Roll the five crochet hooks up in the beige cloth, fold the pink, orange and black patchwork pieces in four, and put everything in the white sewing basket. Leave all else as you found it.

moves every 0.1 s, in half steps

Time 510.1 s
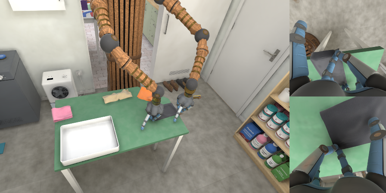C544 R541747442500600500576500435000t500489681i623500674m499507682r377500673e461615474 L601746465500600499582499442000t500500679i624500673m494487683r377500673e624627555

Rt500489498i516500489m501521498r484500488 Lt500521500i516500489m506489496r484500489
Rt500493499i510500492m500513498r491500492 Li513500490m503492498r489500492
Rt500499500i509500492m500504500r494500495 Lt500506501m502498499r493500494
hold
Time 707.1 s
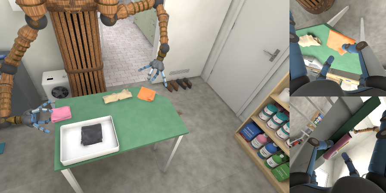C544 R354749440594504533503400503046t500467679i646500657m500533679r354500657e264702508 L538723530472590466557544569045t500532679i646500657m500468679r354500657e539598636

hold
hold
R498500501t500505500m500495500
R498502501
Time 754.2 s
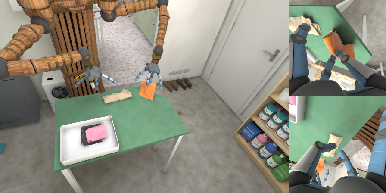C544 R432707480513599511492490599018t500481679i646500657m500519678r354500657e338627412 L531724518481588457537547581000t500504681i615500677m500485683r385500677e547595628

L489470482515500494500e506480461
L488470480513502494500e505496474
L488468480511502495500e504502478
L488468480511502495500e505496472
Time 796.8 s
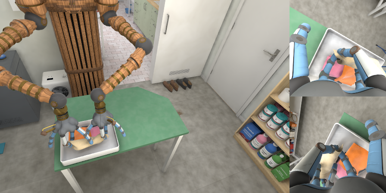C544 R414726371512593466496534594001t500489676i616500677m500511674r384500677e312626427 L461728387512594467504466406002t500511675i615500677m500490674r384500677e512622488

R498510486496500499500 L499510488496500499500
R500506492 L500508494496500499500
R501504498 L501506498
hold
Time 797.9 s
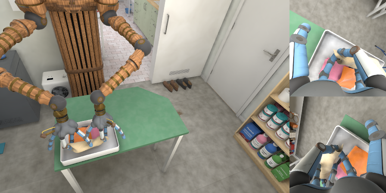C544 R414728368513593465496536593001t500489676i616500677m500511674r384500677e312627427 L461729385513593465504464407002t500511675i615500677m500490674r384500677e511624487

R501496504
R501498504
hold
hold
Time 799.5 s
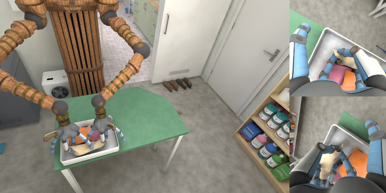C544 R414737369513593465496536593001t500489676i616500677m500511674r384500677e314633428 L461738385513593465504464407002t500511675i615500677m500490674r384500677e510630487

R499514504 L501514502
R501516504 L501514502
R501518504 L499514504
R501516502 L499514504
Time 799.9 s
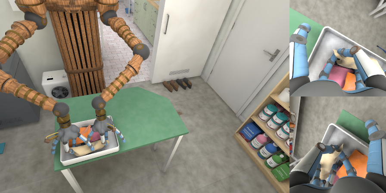C544 R414741369512593465496536593001t500489676i616500677m500511674r384500677e314636428 L461742385513593465504464407002t500511675i615500677m500490674r384500677e509632487

R499514502 L501512502e490510494
R499512502 L501512502e490508494
R501508502 L501508502
R501504502 L501504502
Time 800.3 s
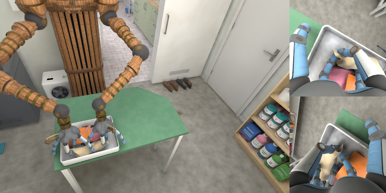C544 R414744369513593465496536593001t500489676i616500677m500511674r384500677e315638428 L461744385513593465504464407002t500511675i615500677m500490674r384500676e508633486

hold
hold
hold
hold
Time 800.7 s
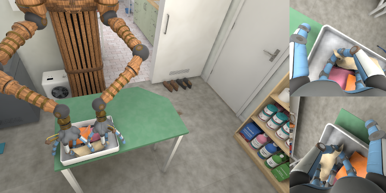C544 R414744369513593465496536593001t500490676i616500677m500510674r384500677e315638428 L461745385512593465504464407002t500511675i615500677m500490674r384500676e508633486

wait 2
Rt500507495i502500499m500490494r497500499 Lt500493496i503500499m500510494r498501499
Rt500499499i514500492m500500499r486500493 Lt500502499i515500492m500500499r487501493
Rt500489502i524500486m500511503r483500491 Lt500511502i521500488m500489503r475500485
Rt500486503i522500486m500515505r479500487 L501500504t500514503i520500487m500485505r479500487
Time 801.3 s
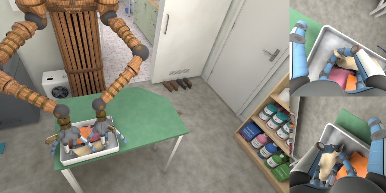C544 R414744369513593465496536593003t500488675i623500673m500511674r377500674e315638428 L461745385513593465504464407004t500513675i623500674m500489674r377500673e508633486

Rt500487503i516500489m500515505r484500489 Lt500513504i516500489m500485506r484500489
Rt500494502i510500492m500508503r487500489 L501498502t500506502i512500490m500492503r491500493
Rm500503501r492500493 Lt500501501
Lt500499500i503500497
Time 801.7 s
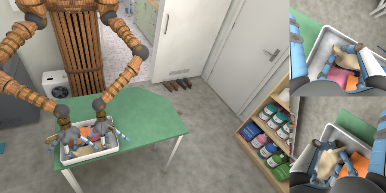C544 R414744369513593465496536593031t500474679i645500659m500525679r358500661e315638428 L461745385513593465504464407032t500526679i644500660m500475679r355500659e508634486

L501498504i503500497
Li503500497
R499498502 Li503500497
L501498504i503500497
R499498502 Li503500497
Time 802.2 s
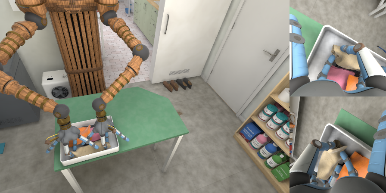C544 R414744369513593465496536593031t500475679i646500658m500525679r354500657e315638428 L462745385513593465504464407031t500525679i641500662m500474679r355500659e508634487

L501498504i503500497
R499498504 Li503500497
Li503500497
R499498502
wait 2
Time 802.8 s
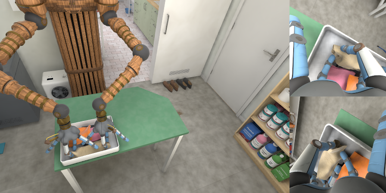C544 R414744369513593465496536593031t500475679i646500658m500525679r354500657e314638428 L462745385513593465504464407031t500525679i637500665m500474679r355500659e508634487

Li506500495
hold
R499496502 L503496503
R496494501e506496498 L505494505i505500496
R492490500e503490497 L510490506i505500496
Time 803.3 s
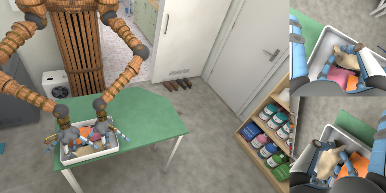C544 R413744369513593465496536593031t500475679i646500658m500525679r354500657e314638428 L462744385513593465504464407031t500525679i640500663m500474679r355500659e509633487

R487484499e496492499 L512484507i505500496
R485478498 L513478509i504500496
R487474499 L511474510i503500497
R488474501 L511474510
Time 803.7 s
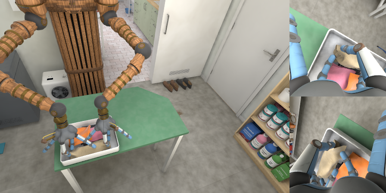C544 R411741368513593465496536593031t500475679i646500658m500525679r354500657e311635428 L465741387513593465504464407031t500525679i644500659m500474679r355500659e512631489

R488472503 L509472510
R490470503 L506472509
R493470504 L505472509
R493470504 L505472509
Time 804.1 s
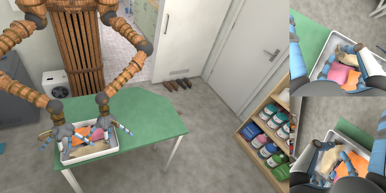C544 R409734368513593465496536593031t500475679i646500658m500525679r354500657e308631428 L466735388513593465504464407031t500525679i646500658m500474679r355500659e515627490

R493470504 L506470509e505482503
R493470506 L505470509e502482499
R493470506 L504470507e502482501
R493472504 L505470509
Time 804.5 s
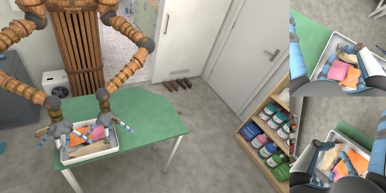C544 R407728369513593465497536593031t500475679i646500658m500525679r354500657e305627428 L467729390513593465504464407031t500525679i646500658m500474679r355500659e517622492

R493470504 L505470509
R489472507 L505474511
R489472507 L506472513
R489472507 L506472515
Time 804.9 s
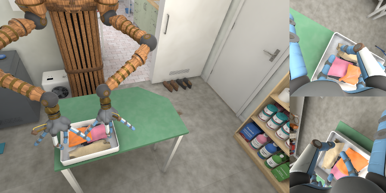C544 R405722369513593465497536593031t500475679i646500658m500525679r354500657e302624429 L468722392513593465504464407031t500525679i646500658m500474679r355500659e519618494

R490472509 L506472513
R488472508e494482500 L506472513
R488472508 L506472513e508486506
R489474507 L506474515e506480507
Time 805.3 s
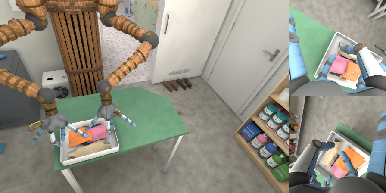C544 R402717371513593465497536593031t500475679i646500658m500525679r354500657e299619430 L470717394513593465504464407031t500525679i646500658m500474679r355500659e522615496

R489472507 L506474513
R490484509 L504484514
R495482503 L504482507
R497492505 L502492506
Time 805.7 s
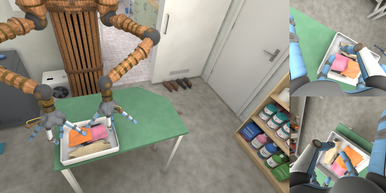C544 R400712372513593465497536593031t500475679i646500658m500525679r354500657e297616430 L471712396513593465504464407031t500525679i646500658m500474679r355500659e523611498

hold
hold
hold
R495496505t500495500m500505500 L502496508t500505500m500495500
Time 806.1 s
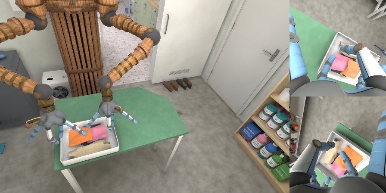C544 R400712372513593465497536593031t500475679i646500658m500525679r354500657e297616430 L471712396513593465504464407031t500525679i646500658m500474679r355500659e523611498

R490492511t500489500m500511500 L504492515t500511500m500490500
R484486517t500484500m500516500 L507486525t500516500m500485500
R479482522t500482499m500518500 L509484535t500518500m500482500
R473482524t500482499m500519500 L513482540t500518500m500481500
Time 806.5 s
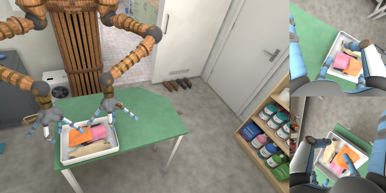C544 R396709375513593465497536593066t500456679i646500658m500542679r354500657e292614432 L472710402513593465504464407066t500544679i646500658m500458679r355500659e527609501

R472482526t500486500m500515500 L513480540t500514500m500484500
R472480526 L513478540
R472480526 L513480540
R472480526 L513482540e516480522
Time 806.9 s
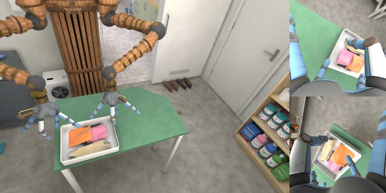C544 R390705380513593465497536593089t500445679i646500658m500554679r354500657e285611435 L475705410513593464504464407090t500555679i646500658m500445679r355500659e532605508

R472480526 L513480542
R470482527 L513480542
R470482527 L513482542
R472480526 L513480540
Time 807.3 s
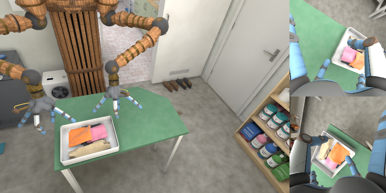C544 R383701386513593465497536593089t500445679i646500658m500554679r354500657e278608439 L478701419513593464504464407090t500555679i646500658m500445679r355500659e536600514

R471480524 L513480540
R472480526e479484514 L513480542
R472480526e476478517 L511480541
R474482526 L512480538
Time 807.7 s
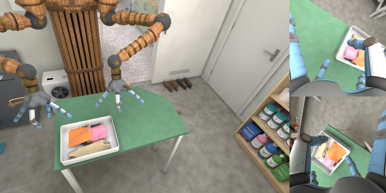C544 R378698390513593465497536593089t500445679i646500658m500554679r354500657e272604443 L480698426513593464504464407090t500555679i646500658m500445679r355500659e540596522

R475484523 L512484536
R481486515 L509486527
R489494511 L505492517
R495496505 L503496510
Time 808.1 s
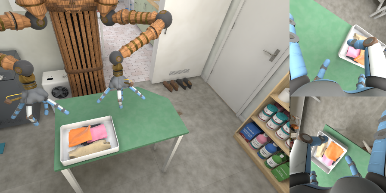C544 R373695394513593465497536593089t500445679i646500658m500554679r354500657e268602446 L482695432513593465504464407090t500555679i646500658m500445679r355500659e542594527

R499498502
hold
hold
L499498502
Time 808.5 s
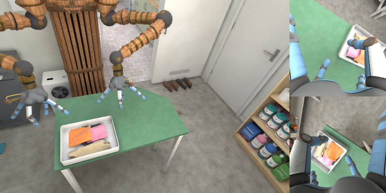C544 R373695394513593465497536593089t500445679i646500658m500554679r354500657e267601446 L482695432513593465504464407090t500555679i646500658m500445679r355500659e543594527

hold
hold
hold
hold
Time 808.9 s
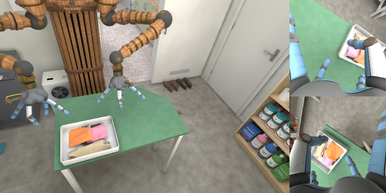C544 R373695394513593465497536593089t500445679i646500658m500554679r354500657e267601446 L482695432513593465504464407090t500555679i646500658m500445679r355500659e542594527

hold
hold
hold
hold
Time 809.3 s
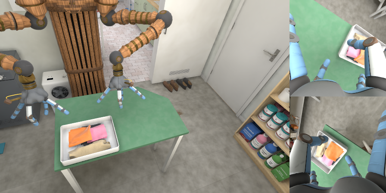C544 R373695394513593465497536593089t500445679i646500658m500554679r354500657e267601446 L482695432513593465504464407090t500555679i646500658m500445679r355500659e542594527

done
